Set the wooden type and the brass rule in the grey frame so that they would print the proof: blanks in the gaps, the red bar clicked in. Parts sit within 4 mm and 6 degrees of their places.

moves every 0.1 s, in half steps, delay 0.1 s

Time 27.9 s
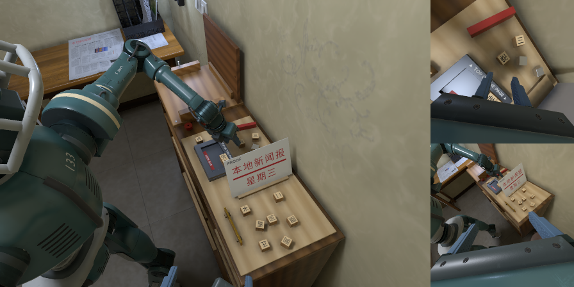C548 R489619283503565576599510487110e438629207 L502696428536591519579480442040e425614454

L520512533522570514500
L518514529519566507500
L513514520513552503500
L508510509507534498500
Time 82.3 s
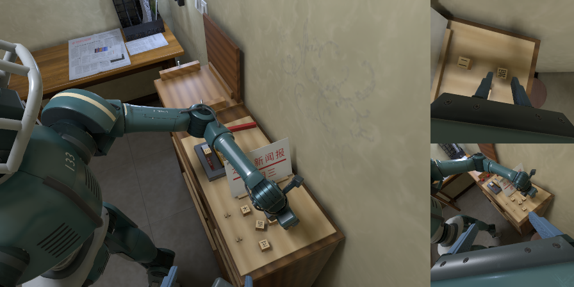C548 R489619283503565576599510487110e437628207 L542699349540590517539500408040e477642401

hold
L503510502499498502500
L506518505499496502500
L509526505499496502500
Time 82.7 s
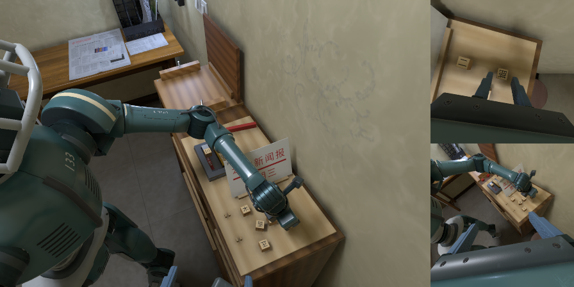C548 R488619283503565576599510487110e437628207 L543701350540590518540500409040e477642400

L512530504500496500500
L512528504
L509518505
L503508502
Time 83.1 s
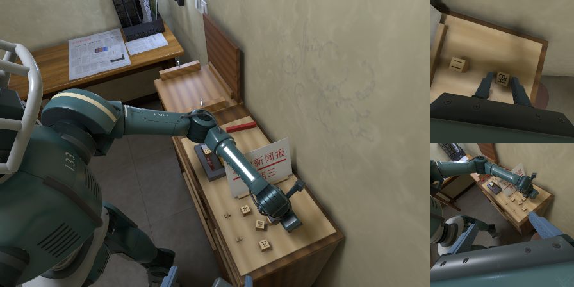C548 R489619283503565576599510487110e437628207 L545706351539590519543500410040e477644398

hold
hold
L500500500500500500460
hold
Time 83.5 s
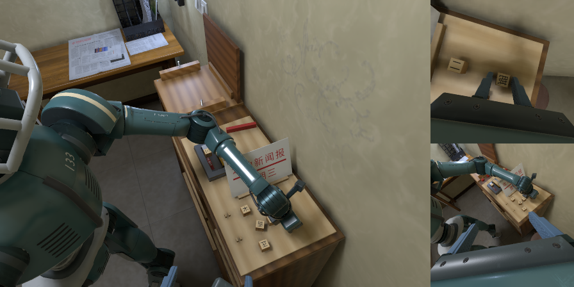C548 R489619283503565576599510487110e437628207 L545707351539590518542500409039e476645398

hold
hold
hold
hold
L500490500
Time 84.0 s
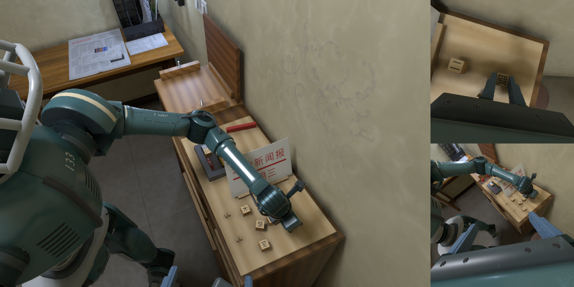C548 R489619283503565576599510487110e437628207 L545707351539590518542500409025e476645398

L500480500
L500460500
L499442502497498500500
L492420507490494500500
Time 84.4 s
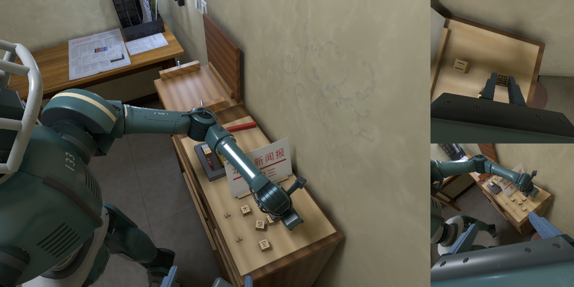C548 R489619283503565576599510487110e437628207 L545701351539590518542500409025e477643399

L485406513480486500500
L472400526470476497500
L459400539462470496500
L448410554461466495500
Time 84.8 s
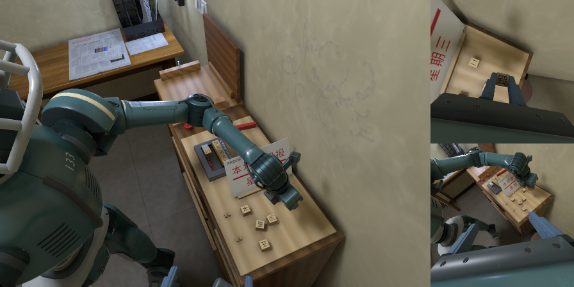C548 R489619283503564576599510487110e437629207 L540682355539592508553484417025e475637408

L438420564464464495500e443472600
L429434572472462496500
L426444579482460501500
L421460586488460503500
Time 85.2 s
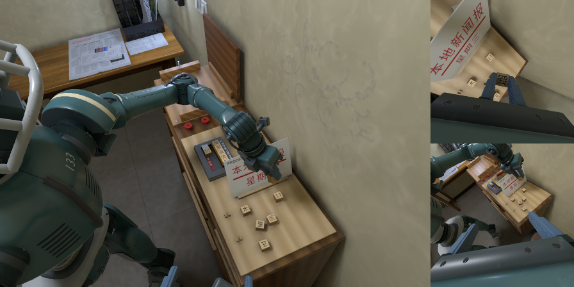C548 R489619283503564576599510487110e438629207 L527665368543590497571464439025e464632429

L418472590490458503500
L413486592492458504500
L412496594492458507500
L413512592493458512500
